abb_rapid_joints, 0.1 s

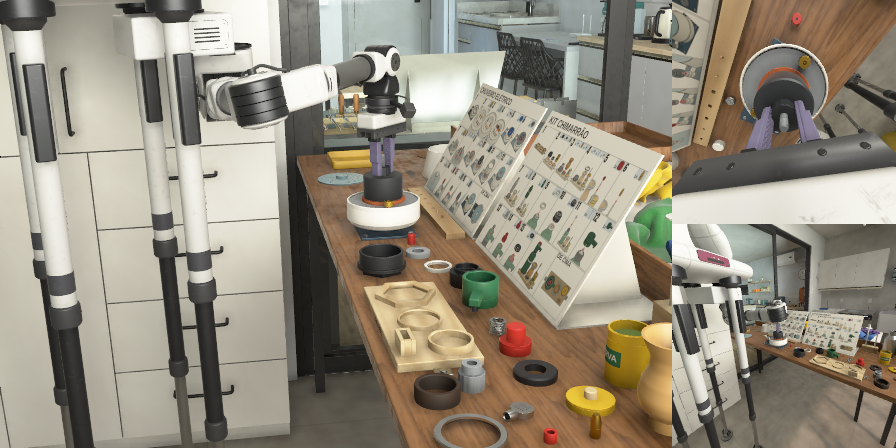R joints 103 95 -80 134 -80 94 -83, 516 -199 136, 0 0 -100, -91 -41 0, 30. Torso joints 612. Base. Camera -273 -1662 527, 40 87 -29, 90 -43 -3
MoveAbsJ [103.2,94.9,-79.8,133.9,-79.6,94.0,-82.7], vmax, fine, tool0;
g_MoveTo 30.4;
Set_torso [611.6];
Set_base [0.0,0.0,0.0];

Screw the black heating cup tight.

MoveAbsJ [103.7,97.4,-81.1,133.8,-78.6,91.5,-54.3], vmax, fine, tool0;
g_MoveTo 20.5;
Set_base [-0.2,0.0,0.0];
